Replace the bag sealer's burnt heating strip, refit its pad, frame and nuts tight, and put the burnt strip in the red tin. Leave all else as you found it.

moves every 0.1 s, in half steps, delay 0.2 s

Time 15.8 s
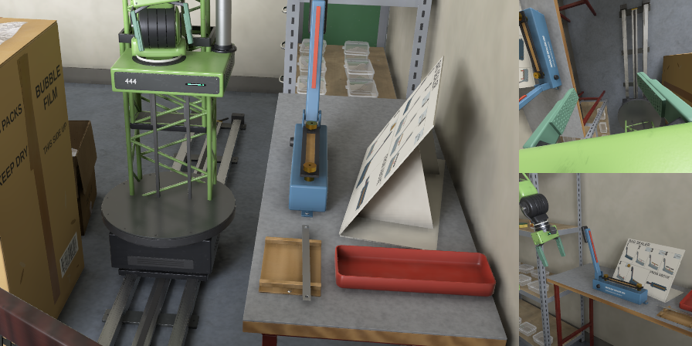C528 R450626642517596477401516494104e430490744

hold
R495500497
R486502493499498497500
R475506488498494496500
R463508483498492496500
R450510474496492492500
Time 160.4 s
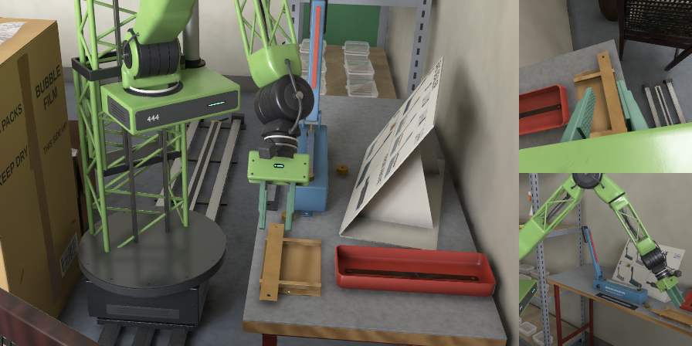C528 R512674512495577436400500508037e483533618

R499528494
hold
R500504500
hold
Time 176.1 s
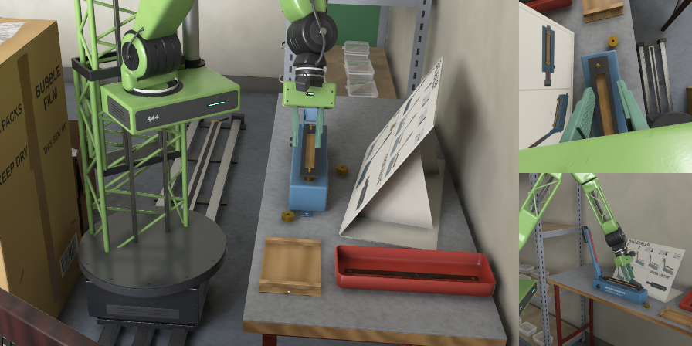C528 R531665585498590457400498499038e491510658

R490500469514492500500
R488502468515492503500
R488502468516492501500
R490504469516490501500
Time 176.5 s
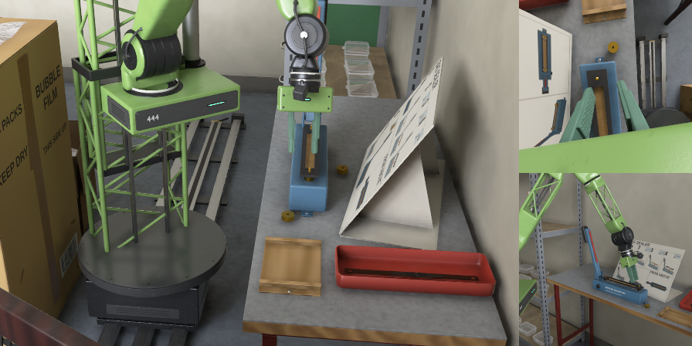C528 R528665578500594467400497493038e487511653

R487506465518490502500
R486514457521488502500
R481520449523486501500
R481538449526486501500
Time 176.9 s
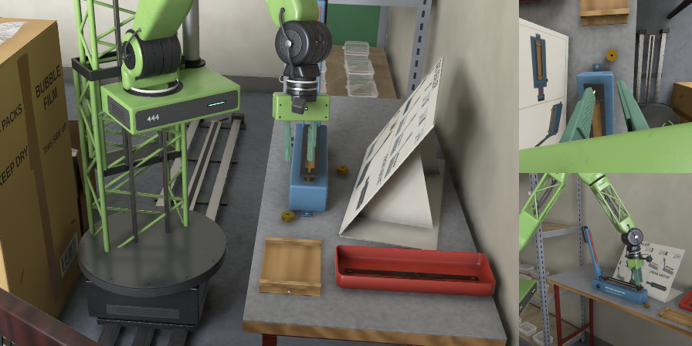C528 R526666570500598479401497486038e485514645

R485556451526488501500
R486564464516490501500
R492560480509494501500
R497542493
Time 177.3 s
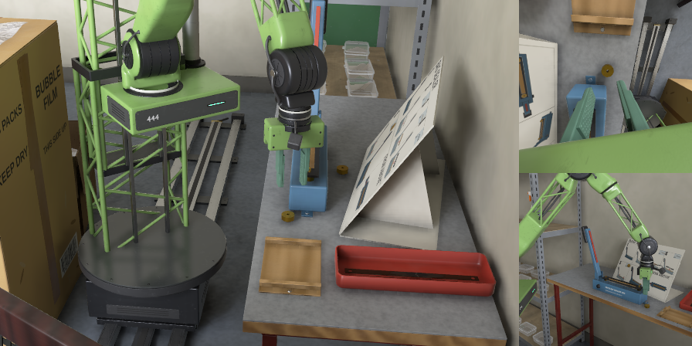C528 R522676559500600498403500476038e484524630

R499530497
R499514502
R500504500
hold
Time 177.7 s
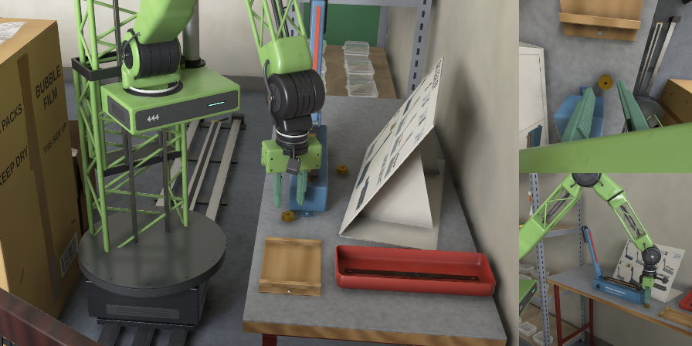C528 R521685558500600500403500474038e486531622

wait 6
R500508500
R500518500
R500530500
R500534500
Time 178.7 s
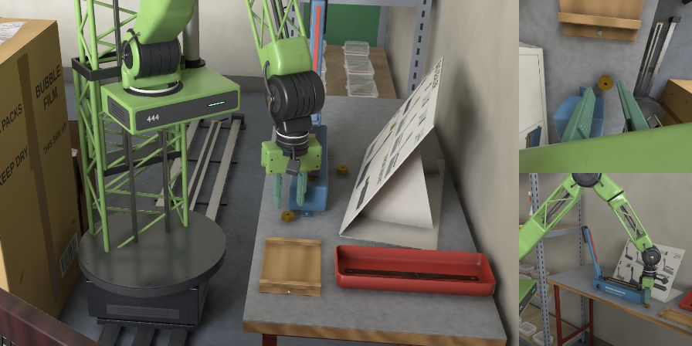C528 R521686558500600500403500474038e487532621

R500530500
R500522500
hold
R500504500
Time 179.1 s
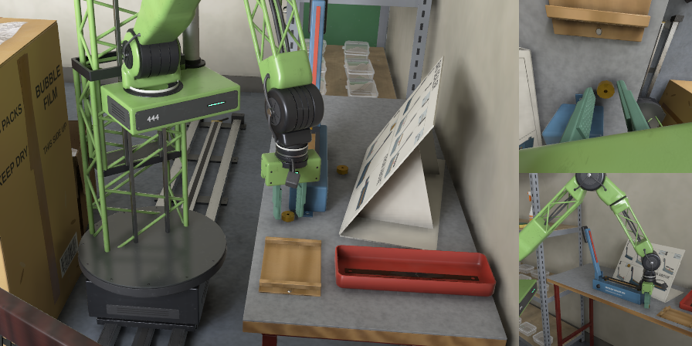C528 R521692558500600500403500474038e488535618

R500500500500500500478
hold
hold
hold
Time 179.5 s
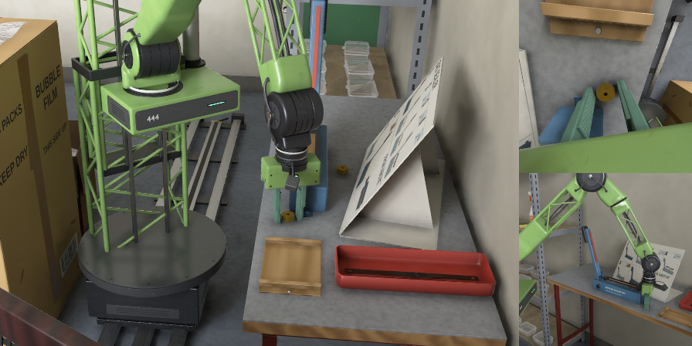C528 R521693558500600500403500474035e488536617

hold
hold
hold
hold
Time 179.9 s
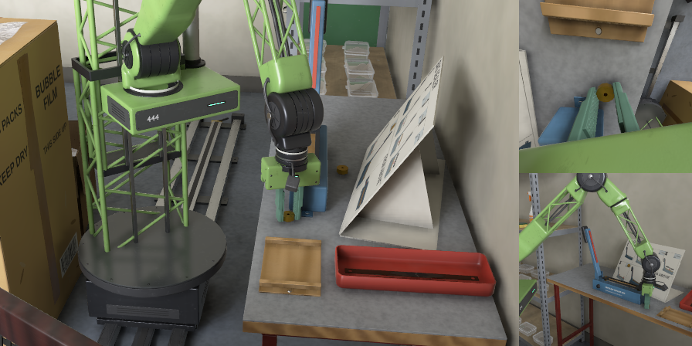C528 R521693558500600500403500474025e488536617

R500490500
R500478500
R499456502
R499436502
R502416511500498500500
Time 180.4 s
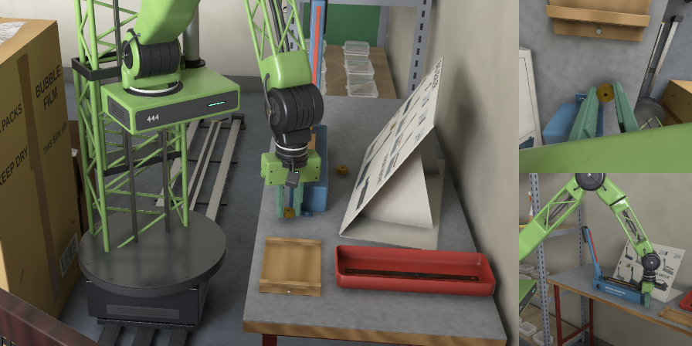C528 R521690558500600500403500474025e488535618

R506408523500496500500
R513418552500492500500
R517440579502488501500
R520468596502486501500
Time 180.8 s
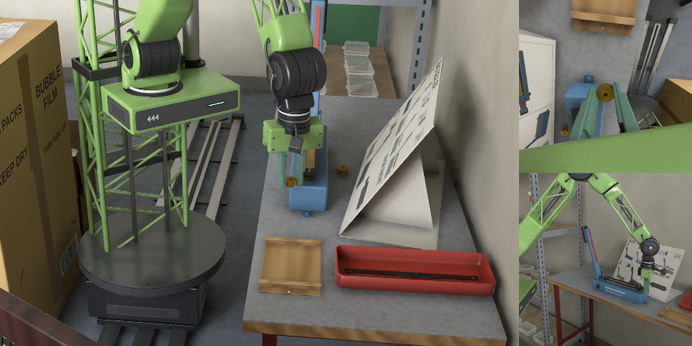C528 R522672562500600499404500472025e484525628

R523488602500484500500
R525498606501482498500
R524498608503482499500
R522498607502484501500
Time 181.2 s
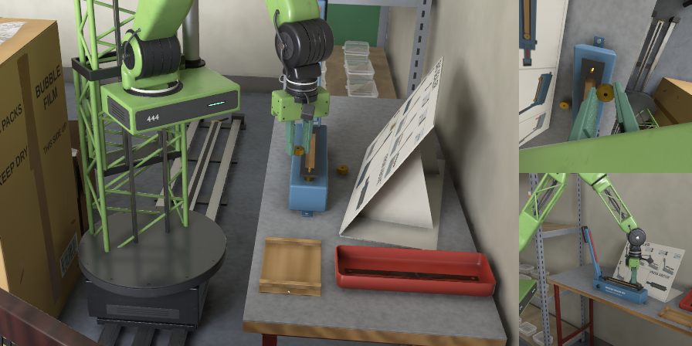C528 R527666586500600499408500460025e485514647

R524500608500484500500
R524500608500484500500
R522500607503484499500
R522504599503484499500
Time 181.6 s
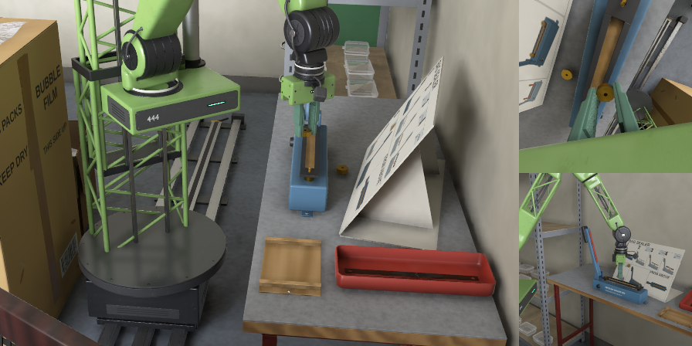C528 R532666607500600499413500450025e487509656

R518506587502486501500
R514510565500490500500
R510516543501492498500
R504518522
